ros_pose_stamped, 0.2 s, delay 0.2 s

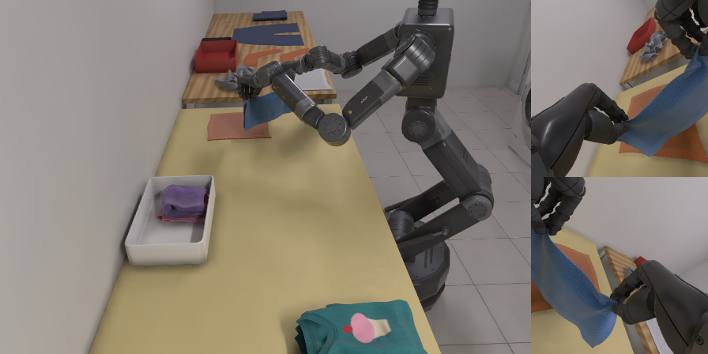R 521 2 180, 33 -18 -93, 91 -22 36, 1, tips 11 33 124, 22 48 125, 6 51 127, -13 47 122, -28 49 109. L 603 152 180, 33 -18 -93, -68 64 -37, 0, tips 17 -38 125, 21 -52 126, 6 -49 125, -12 -47 121, -28 -49 109. Base. Camera -4 1647 823, 29 -79 -53, -94 -33 -3
right_pose: {position: {x: 0.5215, y: 0.0019, z: 0.1801}, orientation: {x: 0.776, y: 0.601, z: 0.075, w: 0.176}}
right_gripper: {position: 0.0011}
right_thumb: {thumb_x: 0.0113, thumb_y: 0.0335, thumb_z: 0.1244}
right_index: {index_x: 0.0216, index_y: 0.0484, index_z: 0.1250}
right_middle: {middle_x: 0.0058, middle_y: 0.0508, middle_z: 0.1274}
right_ring: {ring_x: -0.0125, ring_y: 0.0470, ring_z: 0.1222}
right_little: {little_x: -0.0278, little_y: 0.0492, little_z: 0.1093}
left_pose: {position: {x: 0.6029, y: 0.1516, z: 0.1801}, orientation: {x: -0.398, y: 0.897, z: -0.153, w: 0.115}}
left_gripper: {position: 0.0000}
left_thumb: {thumb_x: 0.0166, thumb_y: -0.0376, thumb_z: 0.1246}
left_index: {index_x: 0.0215, index_y: -0.0518, index_z: 0.1261}
left_middle: {middle_x: 0.0061, middle_y: -0.0492, middle_z: 0.1255}
left_ring: {ring_x: -0.0124, ring_y: -0.0466, ring_z: 0.1214}
left_little: {little_x: -0.0280, little_y: -0.0490, little_z: 0.1093}
base: {forward: 0.0000, left: 0.0000, turn_left: 0.000}

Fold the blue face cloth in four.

right_pose: {position: {x: 0.5214, y: 0.0025, z: 0.1802}, orientation: {x: 0.777, y: 0.600, z: 0.078, w: 0.175}}
right_gripper: {position: 0.0000}
right_thumb: {thumb_x: 0.0198, thumb_y: 0.0733, thumb_z: 0.1052}
right_index: {index_x: 0.0185, index_y: 0.0272, index_z: 0.1146}
right_middle: {middle_x: 0.0052, middle_y: 0.0370, middle_z: 0.1196}
right_ring: {ring_x: -0.0124, ring_y: 0.0465, ring_z: 0.1219}
right_little: {little_x: -0.0277, little_y: 0.0492, little_z: 0.1093}
left_pose: {position: {x: 0.6027, y: 0.1516, z: 0.1799}, orientation: {x: -0.398, y: 0.897, z: -0.153, w: 0.115}}
left_thumb: {thumb_x: 0.0201, thumb_y: -0.0755, thumb_z: 0.1045}
left_index: {index_x: 0.0186, index_y: -0.0277, index_z: 0.1138}
left_middle: {middle_x: 0.0052, middle_y: -0.0383, middle_z: 0.1198}
left_ring: {ring_x: -0.0123, ring_y: -0.0468, ring_z: 0.1211}
left_little: {little_x: -0.0279, little_y: -0.0490, little_z: 0.1093}
